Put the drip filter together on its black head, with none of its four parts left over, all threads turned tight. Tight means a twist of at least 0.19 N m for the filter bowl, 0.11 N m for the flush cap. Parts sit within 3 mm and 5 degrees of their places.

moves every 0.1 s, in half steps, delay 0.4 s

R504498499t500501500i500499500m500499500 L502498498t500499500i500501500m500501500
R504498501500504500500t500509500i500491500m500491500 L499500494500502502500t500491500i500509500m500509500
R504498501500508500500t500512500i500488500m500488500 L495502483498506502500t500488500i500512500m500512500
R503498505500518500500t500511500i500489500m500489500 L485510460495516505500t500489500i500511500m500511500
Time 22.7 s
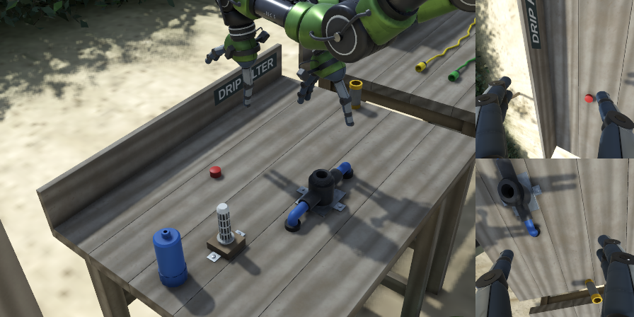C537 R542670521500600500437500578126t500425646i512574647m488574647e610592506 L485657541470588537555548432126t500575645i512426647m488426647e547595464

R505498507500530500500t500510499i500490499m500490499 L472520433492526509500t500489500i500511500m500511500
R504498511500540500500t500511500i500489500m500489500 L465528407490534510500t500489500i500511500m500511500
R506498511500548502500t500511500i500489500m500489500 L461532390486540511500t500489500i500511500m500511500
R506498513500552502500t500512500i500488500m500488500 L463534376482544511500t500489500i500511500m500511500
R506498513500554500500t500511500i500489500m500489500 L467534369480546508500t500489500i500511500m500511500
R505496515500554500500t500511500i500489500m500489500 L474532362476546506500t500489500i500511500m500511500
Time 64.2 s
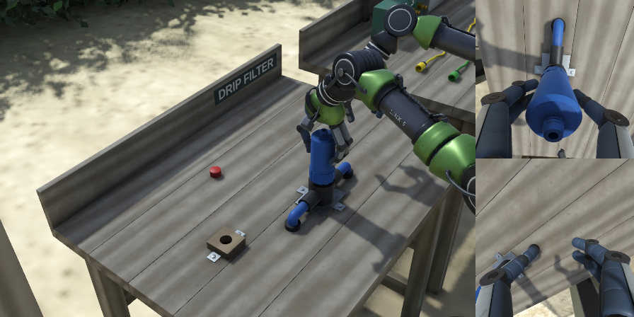C537 R567679528500600500595500532054t500464646i512534647m488535647e658634492 L536677488500600500426500568050t500534645i512466647m488467646e593635403

L500498500500344502500t500501500m500499500
L500496500501340504500
L500496500499356504500t500495500i500505500m500505500
L500496500499390504500t500495500m500505500
L500496500500430502500i500505500
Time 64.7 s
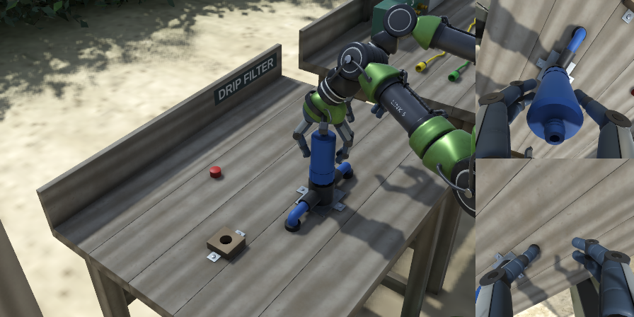C537 R567679529500600500595500532054t500464646i512534647m488535647e658634492 L536678487501600500400501505055t500537645i512464647m488465646e589635409

L500498498500464500500t500501500i500501500m500505500
L500498498500484500500t500494499i500504499m500504499
Lt500488497i500509498m500508498
Lt500482495i500513497m500512497
Lt500484496
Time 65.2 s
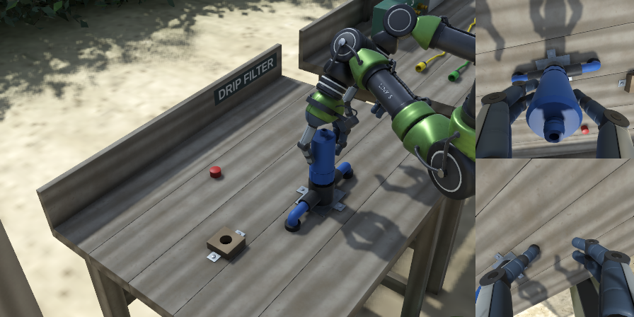C537 R567679529500600500595500532054t500464646i512534647m488535647e658634492 L536677487500600500420500440049t500534645i512467647m488468647e584635419

Lt500484496i500514497m500513497
L502498500500506500500
L502498500500516500500
L502498500500546500500
L502498500500588500500
L502498500500624500500
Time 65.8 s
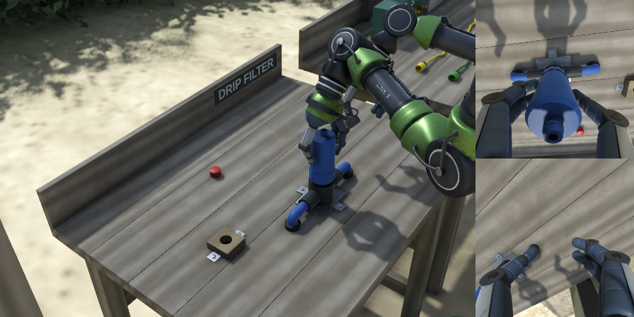C537 R567679529500600500595500532054t500464646i512534647m488535647e658634492 L536677487500600500421500438046t500532645i512468646m488469646e584635420

L502498500500646502500
L502498500502656502500
L502498500502660502500
L502498500502642502500t500492499i500507499m500506499
L502498500504608503500t500499500i500499500m500500501
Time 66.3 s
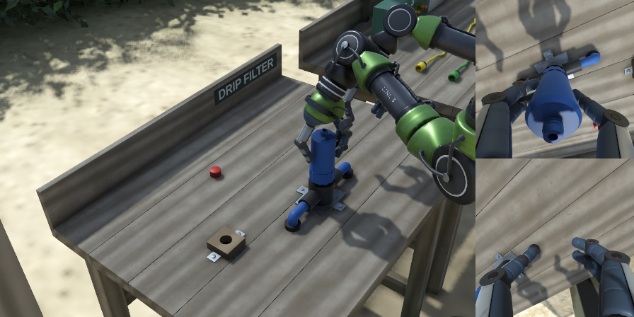C537 R567679529500600500595500532054t500464646i512534647m488535647e658634492 L536678487501600500402501478046t500532645i512469646m488469646e588635412

Lt500501500i500498500m500498500
L500498500504518501500t500503500i500497500m500497500
L500498498502470500500t500503500i500497500m500497500
L500500498500418500500m500498500
L502500498500378500500m500498500
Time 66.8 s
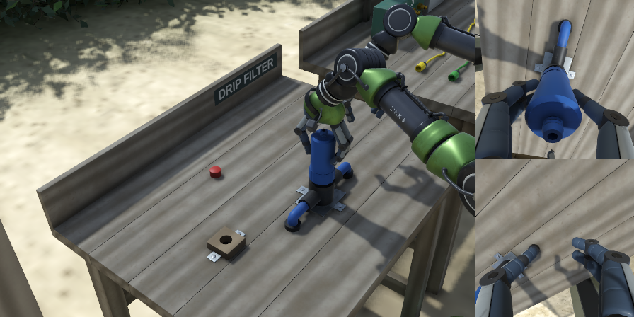C537 R567679529500600500595500532054t500464646i512534647m488535647e658634492 L536678488500600499423501563048t500533645i512467647m488468647e593635403

L502498498500354502500t500501500
L500496500500344502500t500501500
L500496500500340502500
L500496500499358504500t500496501i500505500m500505500
L500496500499390504500
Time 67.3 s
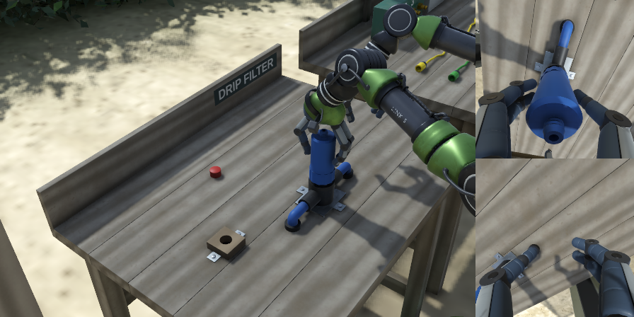C537 R567679529500600500595500532054t500464646i512534647m488535647e658634492 L536678487501600500406501534054t500536645i512464647m488465647e590635407

Lt500496500i500505500m500505500
L500498498500480500500t500501500i500505500m500505500
L502498498498530500500t500496499i500502499m500502499
L500500498500582500500t500489498i500507499m500507499
L500500498500622500500t500483496i500511498m500511498
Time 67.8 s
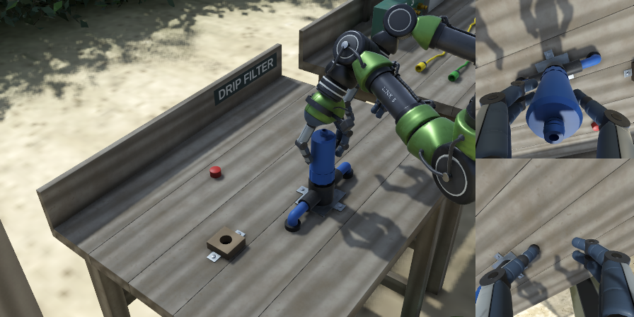C537 R567679529500600500595500532054t500464646i512534647m488535647e658634492 L536677487500600500417500444050t500534646i512468647m488468647e585635419

L502500498500646500500t500482495i500513497m500512497
L502498498500658500500i500514497m500513497
L502498498500660502500t500483496
L502498498502644502500t500492499i500507499m500506499
L500498498504610503500t500499500i500499500m500499500
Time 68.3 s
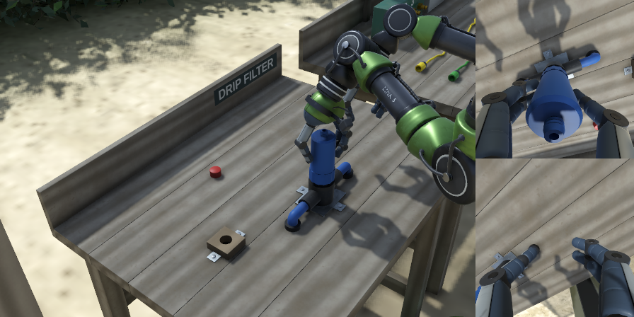C537 R567679529500600500595500532054t500464646i512534647m488535647e658634492 L536678487501600500403501477047t500532645i512468647m488469646e588635412

Lt500501500i500498500m500498500
L500498500504520503500t500502500i500497500m500497500
L500498500502470500500t500503500i500497500m500496500
L500498498502420500500i500497500m500497500
L500498498500378500500
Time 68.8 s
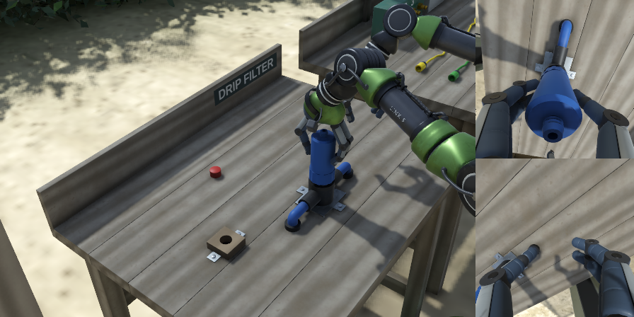C537 R567679529500600500595500532054t500464646i512534647m488535647e658634492 L536678488501600499422501563049t500534645i512468647m488468646e593635403

L500498500500354502500
L500498500500344502500t500501500m500499500
L500496502501340504500
L500496500499358504500t500495500i500508500m500505500
L500496500499390504500i500510500m500505500
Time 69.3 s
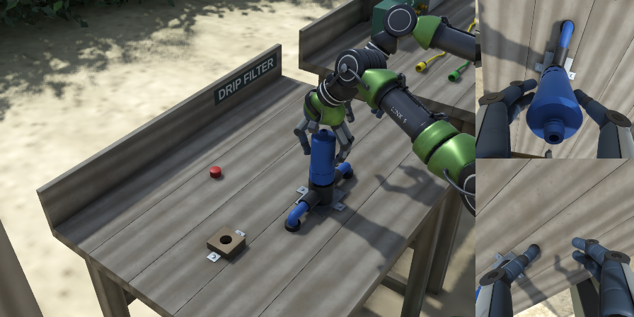C537 R567679529500600500595500532054t500464646i512534647m488535647e658634492 L536678487501600499406502534055t500536645i512464647m488465646e590635407

L500496498498430502500i500505500
Lt500501500i500499500m500501500
L500498498500484500500t500494499i500505499m500504500
Lt500488498i500511498m500509499
Lt500483496i500515497m500513498
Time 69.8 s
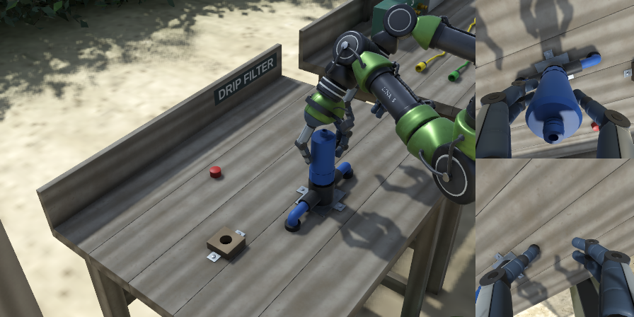C537 R567679529500600500595500532054t500464646i512534647m488535647e658634492 L536678487500600500415500447049t500534645i512468647m488467646e585635419

Lm500513497
Lt500484496i500515497m500514497
Li500515496
L502498500500502500500
L502498500500512500500
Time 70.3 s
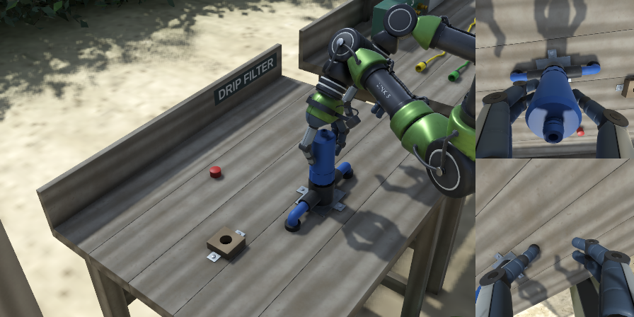C537 R567679529500600500595500532054t500464646i512534647m488535647e658634492 L536678487500600500422500438046t500532645i512469647m488468647e584635420

L502498500500528500500
L502498500500568500500
L502500500500606500500
L502500500500638500500
L502500500500652500500
L502500500502658502500
L502498500502654502500t500487497i500511498m500510498
L502498502504624503500t500496499i500504499m500503499
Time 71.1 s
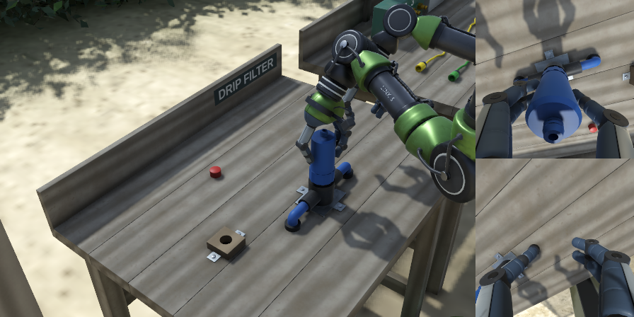C537 R567679529500600500595500532054t500464646i512534647m488535647e658634492 L536678487501600500405501469046t500532645i512469647m488469647e587636413

L502498502504586503500t500501500i500499500m500499500
L500498500504540501500t500502500i500498500m500498500
L500498500502498500500t500503500i500497500m500497500
L500500498500444500500t500503500i500497500m500497500
L502500498500396500500t500502500m500497500
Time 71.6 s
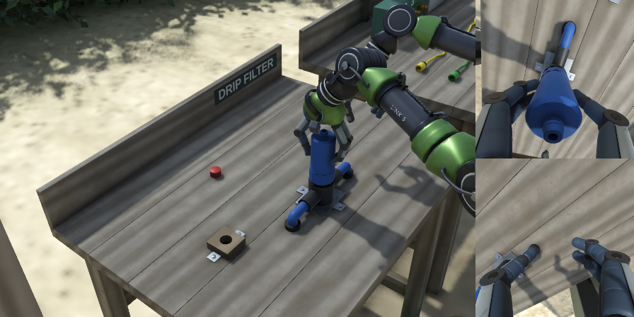C537 R567679529500600500595500532054t500464646i512534647m488535647e658634492 L536678487500600499419501559048t500533645i512469647m488468647e593635403

L502500498500364500500i500498500
L500498500500346502500
L498496500500340502500
L498496500499344504500t500496501i500504500m500504500
L500496500499374504500i500505500m500510500
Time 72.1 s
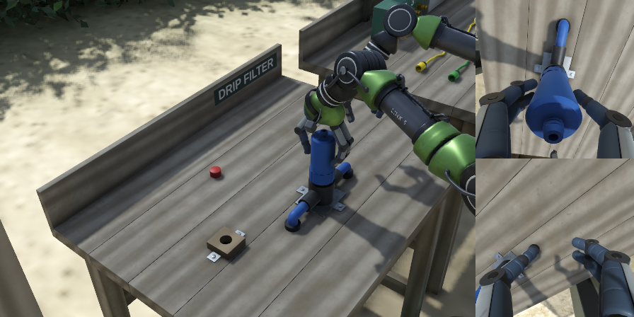C537 R567679529500600500595500532054t500464646i512534647m488535647e658634492 L536678487501600499410501543055t500536645i512465647m488464647e591635406

L500496498499412504500t500495500i500505500m500505500
L502496498500460502500t500500499i500505500m500505500
L502498498500502500500t500497499i500502499m500503499
L502498498498556500500t500490498i500506498m500508498
L500500498498604500500t500483496i500511497m500512497
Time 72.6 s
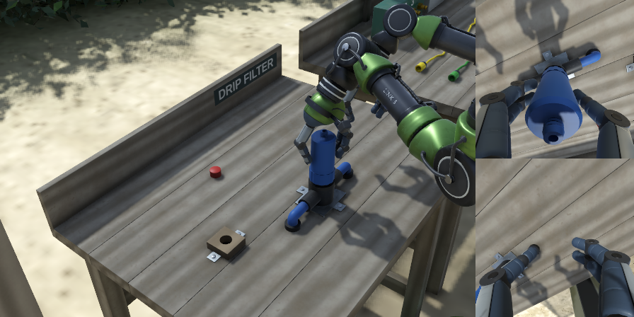C537 R567679529500600500595500532054t500464646i512534647m488535647e658634492 L536678487500600500413500451050t500534646i512467647m488468647e585635418

L500498498500636500500t500482496i500512498m500513497
L502498498500654500500i500512498m500513497
L502498498502660500500
L502498498502656502500t500488497i500510498m500510498
L500498500504626503500t500496499i500503499m500503499
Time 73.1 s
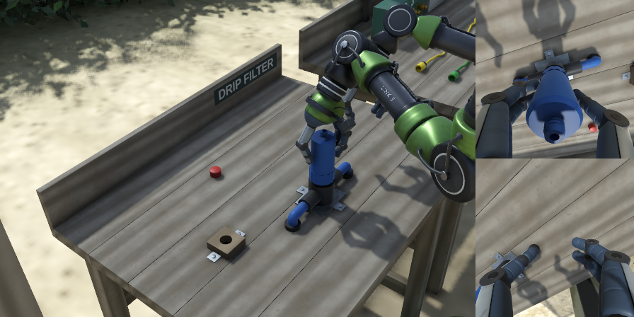C537 R567679529500600500595500532054t500464646i512534647m488535647e658634492 L536678487500600500405500469047t500533645i512469646m488469646e587636413

L500498500504588503500t500501500i500499500m500499500
L500498500504540503500t500502500i500497500m500498500
L500498500502498502500t500503500i500497500m500497500
L500498498502444500500i500497500m500497500
L500498498500398500500
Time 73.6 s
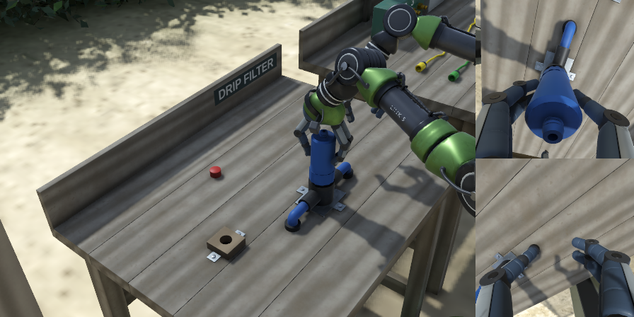C537 R567679529500600500595500532054t500464646i512534647m488535647e658634492 L536678488501600499419501559048t500533645i512468646m488469646e593635403

L500498498500364500500m500498500
L500498500500348502500
L500496500502340502500t500501501
L500496500501344504500t500497501i500504500m500504500
L500496500499372504500t500495500i500505500m500505500
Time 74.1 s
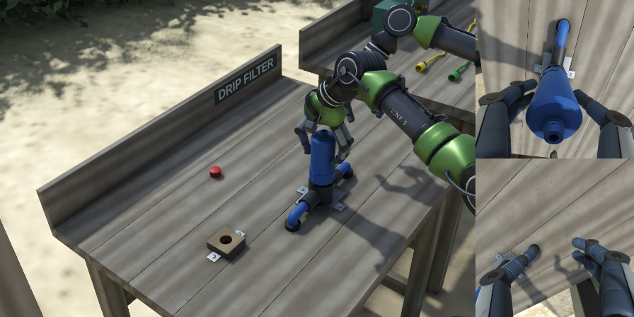C537 R567679529500600500595500532054t500464646i512534647m488535647e658634492 L536678487501600499410501543054t500536645i512464646m488465646e591635406

L500496498498410502500t500495500
L500498498498448500500t500499500i500505500m500505500
Lt500497500i500502500m500503500
L502498498500490500500t500490498i500507499m500507499
Lt500484496i500511498m500511498
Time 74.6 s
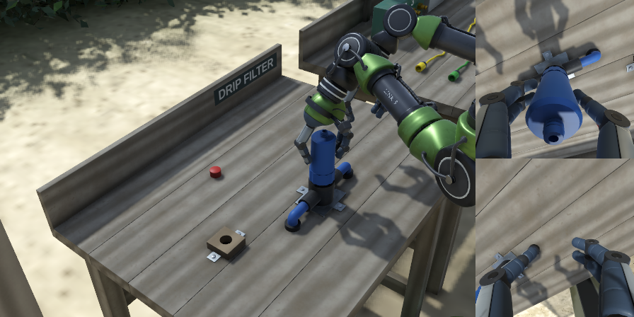C537 R567679529500600500595500532054t500464646i512534647m488535647e658634492 L536678487500600501413500451050t500534645i512467647m488467646e585635418

Lt500484495i500512497m500513497
Lt500483496i500514497m500514497
L502498500500502500500
L502498500500512500500
L502498500500528500500
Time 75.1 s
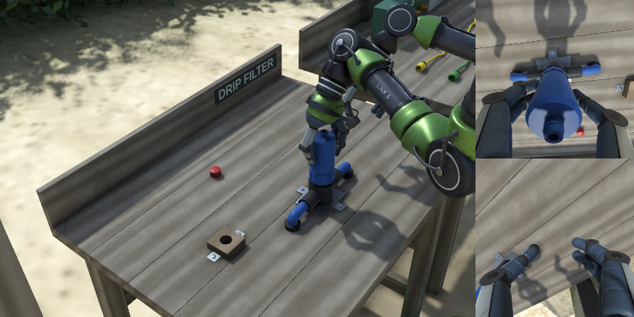C537 R567679529500600500595500532054t500464646i512534647m488535647e658634492 L536678487500600500422500438046t500532645i512469647m488469647e584635420

L502498500500568500500
L502498500500606500500
L502500500500638500500
L502498500502652502500
L502498500502658502500
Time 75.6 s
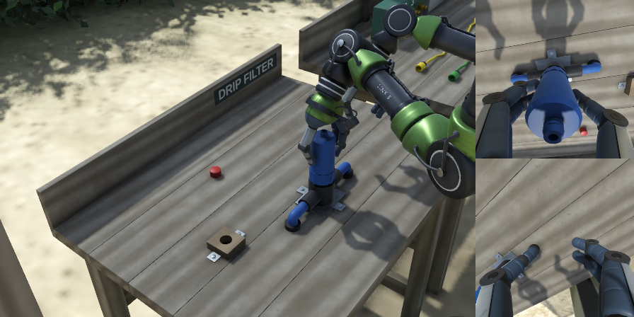C537 R567679529500600500595500532054t500464646i512534647m488535647e658634492 L536678487501600500415501448046t500532645i512469647m488469647e585635418

L502498500502654502500t500487497i500510498m500510498
L502498500504626503500t500496499i500503499m500503499
L500498500504588503500t500501500i500499500m500499500
L500498500504540503500t500502500i500498500m500498500
L500498500502496500500t500503500i500497500m500497500
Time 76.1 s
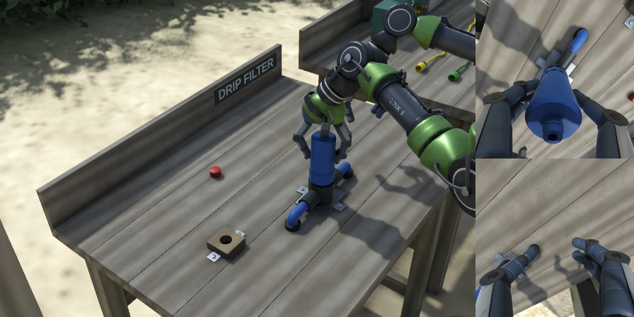C537 R567679529500600500595500532054t500464646i512534647m488535647e658634492 L536678487501600499408502538046t500532645i512469647m488469647e591635406

L500500498500442500500t500503500i500497500m500497500
L502500498500396500500i500497500m500497500
L502500498500364500500
L500496500502348502500t500501500
L500496500500342502500
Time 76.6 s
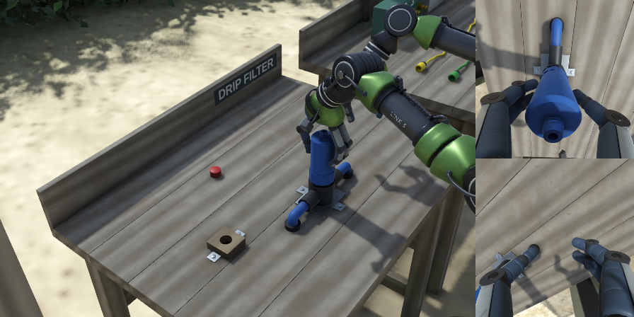C537 R567679529500600500595500532054t500464646i512534647m488535647e658634492 L536678487500600500422500562052t500535645i512466647m488466647e593635403

L498496500499344504500t500496501i500504500m500504500
L500496500499372504500i500505500m500505500
L500496500499410504500t500495500i500505500m500505500
L500498498498460502500t500499500i500505500m500505500
L500498498498504500500t500499500i500501500m500501500
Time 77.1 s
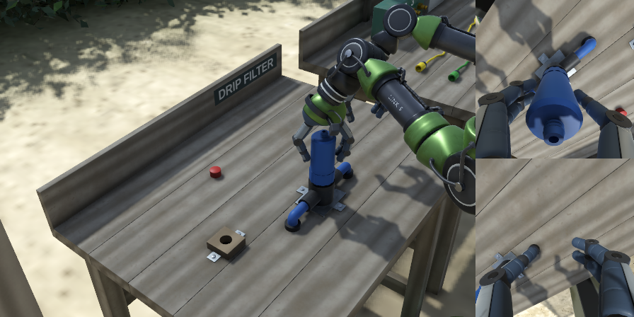C537 R567679529500600500595500532054t500464646i512534647m488535647e658634492 L536678487501600501403501474055t500536645i512464647m488465647e587636413

L500498498500558500500t500493498i500505499m500504499
L500500498500604500500t500486497i500509498m500509498
L502500498500636500500t500482495i500514497m500513497
L502498500500652500500
L502498500500658500500i500514497m500513497
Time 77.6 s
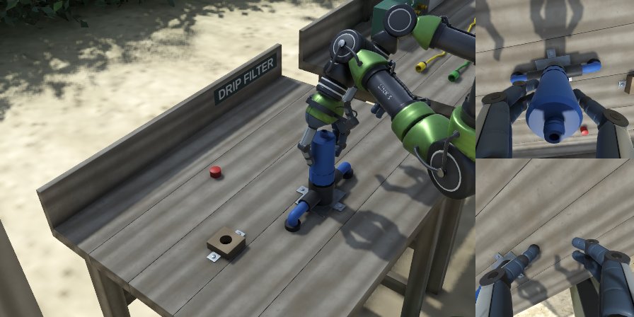C537 R567679529500600500595500532054t500464646i512534647m488535647e658634492 L536678487500600500415500448048t500533646i512468647m488468647e585635418

L502498500502656502500t500487497i500510498m500510498
L502498500504626503500t500496499i500503499m500503499
L500498500504588503500t500501500i500499500m500499500
L500498500504540503500t500502500i500498500m500498500
L500498500502498502500t500503500i500497500m500497500
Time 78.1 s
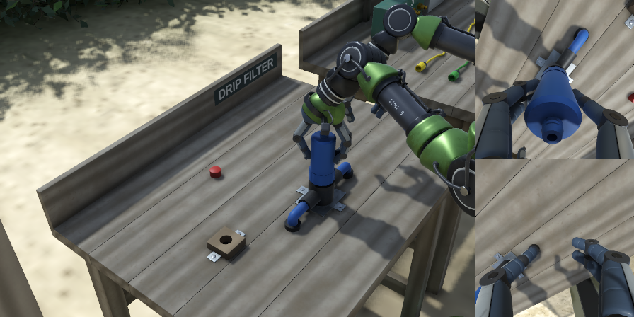C537 R567679529500600500595500532054t500464646i512534647m488535647e658634492 L536679488501600498412502547046t500532645i512469647m488469646e591635406

L500498498502444500500t500503500i500497500m500496500
L501498496500398500500i500497500
L502498498502364500500t500502500
L500498500502348502500i500499500
L500498500502342502500
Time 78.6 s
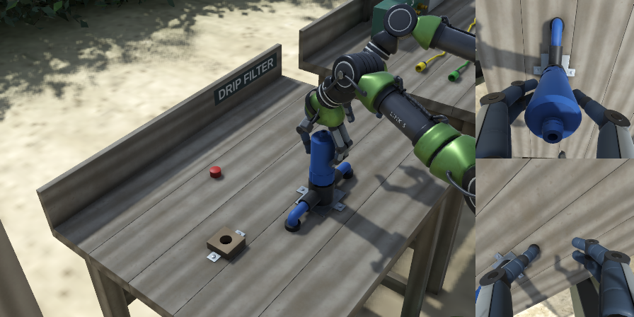C537 R567679529500600500595500532054t500464646i512534647m488535647e658634492 L536678488500600499421500562052t500535645i512465647m488466646e593635403

L500496500499344504500t500496500i500504500m500504500
L500496500500374502500t500495501i500510500m500510500
L500496500498408502500i500505500m500505500
L500496498498448502500t500501500i500505500m500505500
L500498498t500494499i500503499
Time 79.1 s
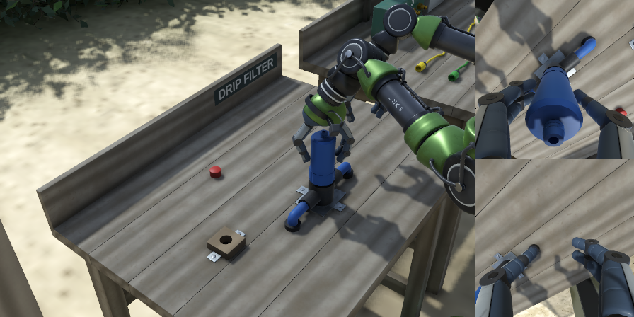C537 R567679529500600500595500532054t500464646i512534647m488535647e658634492 L536679487501600501403501474055t500536645i512464647m488464646e587636413

L500498498500490500500t500488497i500508498m500508498
Lt500482495i500513497m500513497
Lt500484496
Lt500484496i500514497m500514497
L502498500500502500500
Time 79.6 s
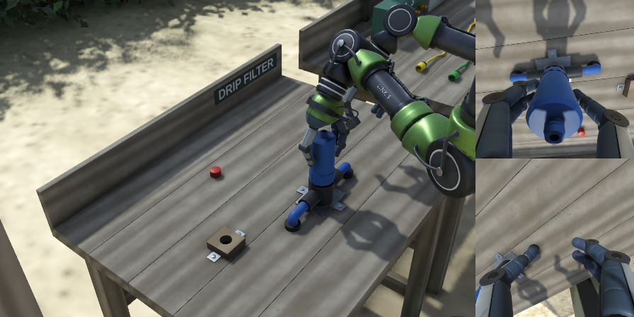C537 R567679529500600500595500532054t500464646i512534647m488535647e658634492 L536678487500600500421499438047t500533645i512469647m488469647e584635420

L502498500500512500500
L502498500500528500500
L502498500500568500500
L502498500500606500500
L502498500500638500500
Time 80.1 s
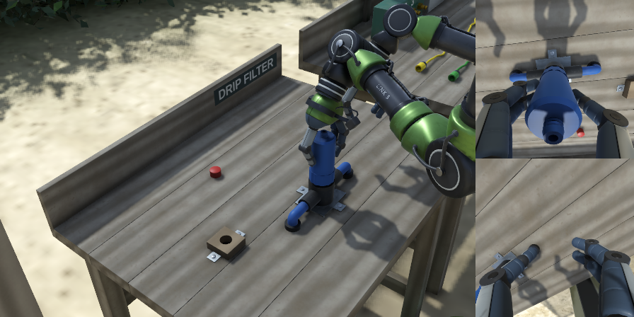C537 R567679529500600500595500532054t500464646i512534647m488535647e658634492 L536678487500600500421500439046t500532645i512469647m488469647e584635420

L502498500500652500500
L502498500502658502500
L502498500502654502500t500488497i500510498m500510498
L502498500504626503500t500496499i500503499m500503499
L500498500504588503500t500501500i500499500m500499500
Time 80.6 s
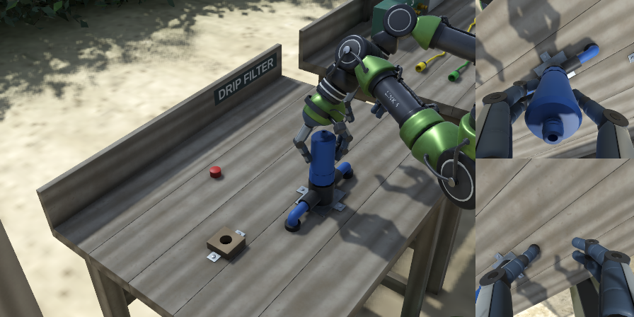C537 R567679528500600500595500532054t500464646i512534647m488535647e658634492 L536679487501600499400501498045t500532645i512469647m488469647e588635411

L500498500504540503500t500502500i500498500m500498500
L500498500502496500500t500503500i500497500m500497500
L502498498500442500500t500503500i500497500m500497500
L502500498500398500500i500497500m500497500
L500500498500364500500
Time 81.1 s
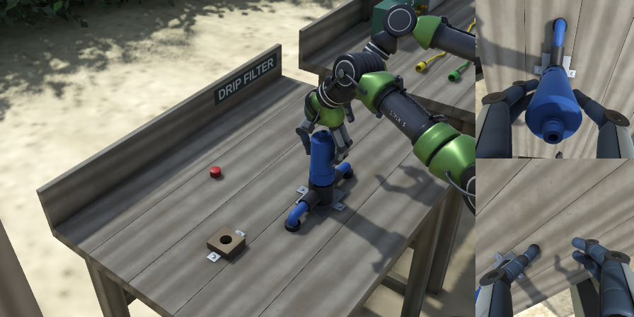C537 R567679529500600500595500532054t500464646i512534647m488535647e658634492 L536679488500600500426500567049t500534645i512467647m488467647e594635403

L500498500502348502500
L498496500502340502500
L500496500499344504500t500496501i500504500m500504500
L500496500499374504500i500510500m500505500
L500496500498412502500t500496501i500505500m500505500
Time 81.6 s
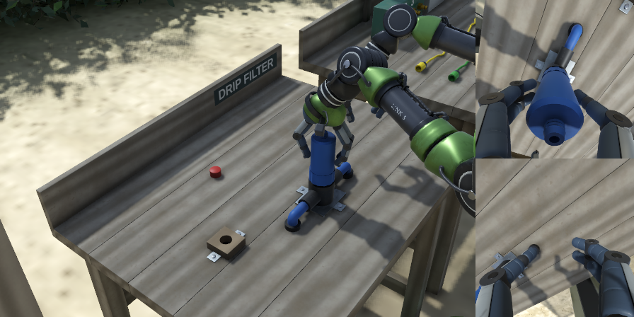C537 R567679529500600500595500532054t500464646i512534647m488535647e658634492 L536679487501600500401502515055t500536645i512464647m488464647e590635408

L500496498498460502500t500501500i500505500m500505500
L500498498500502500500t500499500i500501500m500501500
L500498498500556500500t500492498i500506499m500504499
L500500500500604500500t500486497i500511498m500510498
L502500498500636500500t500482495i500515496m500513497
